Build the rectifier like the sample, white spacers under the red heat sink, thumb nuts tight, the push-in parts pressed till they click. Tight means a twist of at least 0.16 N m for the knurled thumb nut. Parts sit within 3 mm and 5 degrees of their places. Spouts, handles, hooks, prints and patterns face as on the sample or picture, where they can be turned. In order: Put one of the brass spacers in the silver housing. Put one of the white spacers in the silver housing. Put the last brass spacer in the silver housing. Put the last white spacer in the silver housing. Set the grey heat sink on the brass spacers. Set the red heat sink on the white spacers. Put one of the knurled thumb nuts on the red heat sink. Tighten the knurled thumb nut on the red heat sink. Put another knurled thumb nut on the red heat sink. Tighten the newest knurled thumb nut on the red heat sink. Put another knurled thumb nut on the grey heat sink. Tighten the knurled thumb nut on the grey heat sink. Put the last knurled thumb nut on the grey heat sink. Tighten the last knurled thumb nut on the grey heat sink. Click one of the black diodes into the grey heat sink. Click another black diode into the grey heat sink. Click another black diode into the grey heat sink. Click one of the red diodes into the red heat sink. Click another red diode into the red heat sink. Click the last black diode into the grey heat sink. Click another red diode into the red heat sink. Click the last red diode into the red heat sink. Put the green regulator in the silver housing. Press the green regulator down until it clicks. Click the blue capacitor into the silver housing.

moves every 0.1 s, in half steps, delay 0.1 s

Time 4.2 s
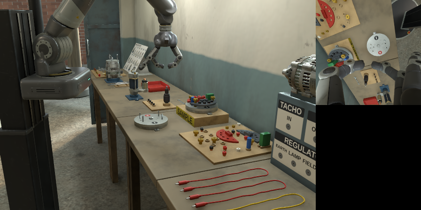C516 R509556616500600500400500503018t500478657i530618663m500519659r470618663e456446545

Ri500503497r500503497
B500500496
Ri500505496r500505496 B501500484
B502500469
B503500455
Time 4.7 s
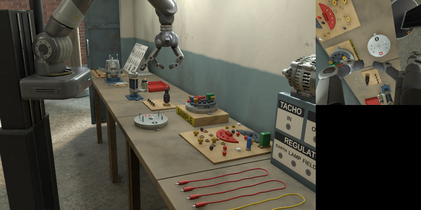C516 R513556610500600500400500507021t500477658i530619662m500521660r470619662e455446541

R502500495i500505496r500505496 B504500444
Ri500504496r500504496 B505500435
B505500431
Ri500504496r500504496 B504500431
B504500435
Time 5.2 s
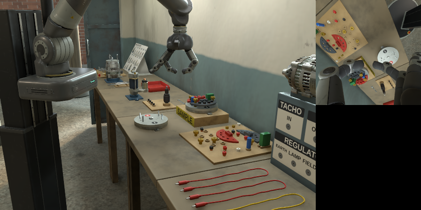C516 R525557579500600500404500529021t500477658i530620661m500521660r470621661e454446527

B504500441
B504500450
B503500462
B501500477
R499500504 B502500492
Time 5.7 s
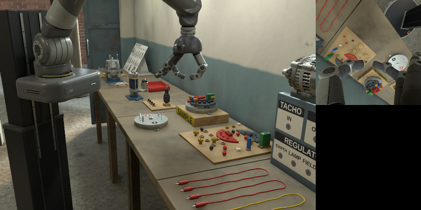C516 R530556551500600500412500547021t500477658i530621660m500521660r470621660e450446512

B509500501
B523500504
Ri500505496r500505496 B537500505
B548500506
Ri500503497r500503497 B554500506
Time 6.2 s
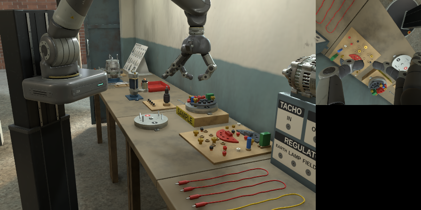C516 R540556546500600500412501547021t500477658i530623658m500521660r470623658e458446507

B556500507
B554500507
B548500507
B537500505
R497498503 B524500503
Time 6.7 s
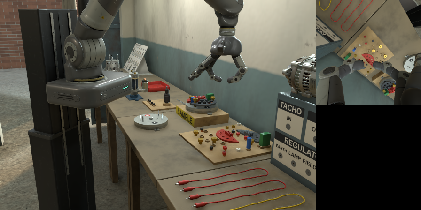C516 R568557535500600500410500544021t500477658i530625657m500521660r470625657e489446493

B510500502
B501500508
B499500521
B501500536
R501502501500498500500 B502500548
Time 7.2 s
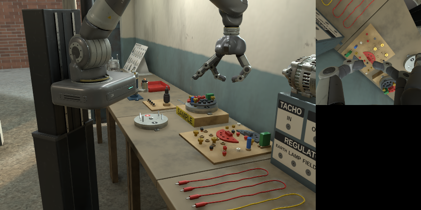C516 R569556541500600500408500540021t500477658i530625657m500521660r470625657e492446494

R500500503 B503500558
B503500566
R500500503 B503500570
B502500570
B502500566
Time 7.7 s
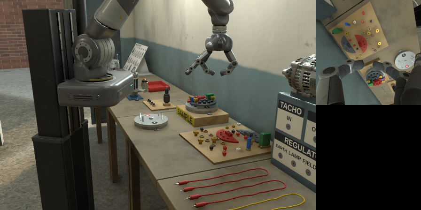C516 R563557575500600500401500516021t500477658i530625657m500521660r470625657e499446509

B502500560
B502500552
R501500497 B502500541
B502500527
B501500512
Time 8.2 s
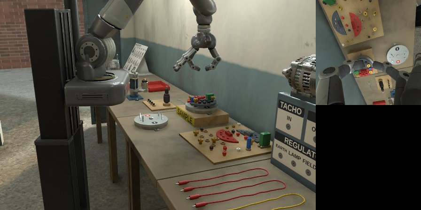C516 R552557601500600500400500496021t500477658i530625657m500521660r470625657e502446525

R503500495
hold
hold
hold
R525504499501500502500
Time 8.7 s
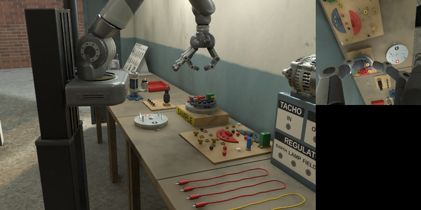C516 R551557602500600500400500495021t500477658i530625657m500521660r470625657e503446526

R552508499
R573522501499500504500
R585536500500500506500
R585554500499502504500
R581566499499502502500
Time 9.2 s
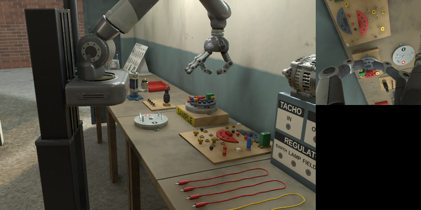C516 R569563602496600500400496495021t500477658i530625657m500521660r470625656e513455529

R570576502501500502500
R561584503501500502500
R552592501501500502500
R544596499
R535598500500500500500
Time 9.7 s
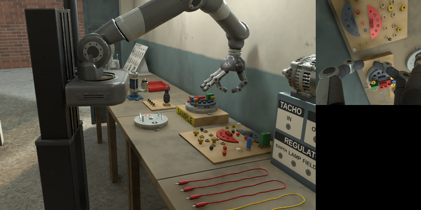C516 R586586602492600499400491495021t500477658i530625657m500521660r470625657e529476536

R527600500e533576511
R521604500
R515600500
R506580500
R502558501
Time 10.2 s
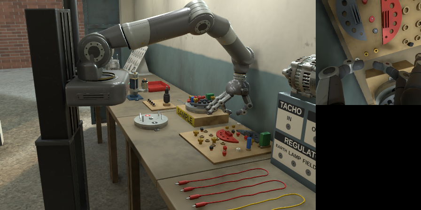C516 R593614602491600499401491495021t500477658i530625657m500521660r470625657e537497540

R502532499
R500512500
R498502501
hold
hold
